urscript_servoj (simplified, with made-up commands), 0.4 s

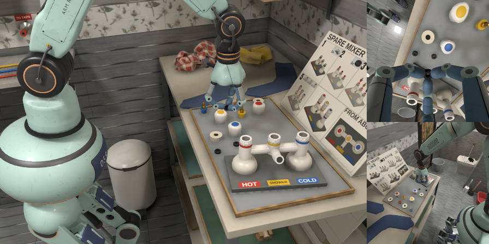R joints -3 21 107 0 45 -7, 457 23 148, 0 1 -100, 99 16 0, 13, tips 0 -15 132, 13 7 133, -13 7 132. Torso joints 280. Base. Camera 366 -806 645, -4 84 -54, 100 1 -6
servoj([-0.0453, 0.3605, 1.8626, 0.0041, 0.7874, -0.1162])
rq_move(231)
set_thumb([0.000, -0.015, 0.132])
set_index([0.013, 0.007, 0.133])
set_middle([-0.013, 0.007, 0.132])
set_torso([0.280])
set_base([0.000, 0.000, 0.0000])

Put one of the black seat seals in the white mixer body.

servoj([0.1263, 0.3992, 1.7273, 0.0252, 0.8860, -0.2986])
rq_move(255)
set_thumb([0.000, -0.012, 0.131])
set_index([0.008, 0.005, 0.130])
set_middle([-0.010, 0.006, 0.130])
